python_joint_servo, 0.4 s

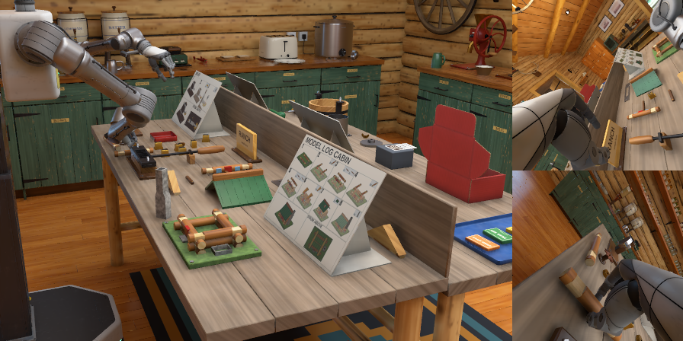R joints 57 -2 -105 76 2 -32 46, 429 309 19, 37 13 -92, -2 99 14, 9, tips 16 33 134, 16 70 135, 6 47 79, -11 44 70. L joints 23 69 -22 132 67 -44 -5, 583 251 341, 38 -16 -91, -47 81 -34, 20, tips 14 -25 134, 16 -76 135, 7 -47 80, -11 -43 71. Torso joints 851. Base. Camera 15 -2083 729, 36 87 -32, 92 -38 0
right.servo_j([1.000, -0.036, -1.834, 1.333, 0.030, -0.566, 0.801])
right.gripper.move(0.009)
right.move_thumb(0.016, 0.033, 0.134)
right.move_index(0.016, 0.070, 0.135)
right.move_middle(0.006, 0.047, 0.079)
right.move_ring(-0.011, 0.044, 0.070)
left.servo_j([0.395, 1.211, -0.386, 2.297, 1.169, -0.776, -0.085])
left.gripper.move(0.020)
left.move_thumb(0.014, -0.025, 0.134)
left.move_index(0.016, -0.076, 0.135)
left.move_middle(0.007, -0.047, 0.080)
left.move_ring(-0.011, -0.043, 0.071)
torso.move(0.851)
base.move(0.000, 0.000, 0.000)

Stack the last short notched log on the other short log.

right.servo_j([1.016, -0.006, -1.786, 1.430, 0.088, -0.633, 0.731])
right.gripper.move(0.000)
right.move_thumb(0.017, 0.051, 0.129)
right.move_index(0.019, 0.053, 0.130)
right.move_middle(0.006, 0.047, 0.073)
right.move_ring(-0.011, 0.044, 0.066)
left.servo_j([0.396, 1.212, -0.386, 2.298, 1.169, -0.777, -0.084])
left.move_thumb(0.015, -0.026, 0.134)
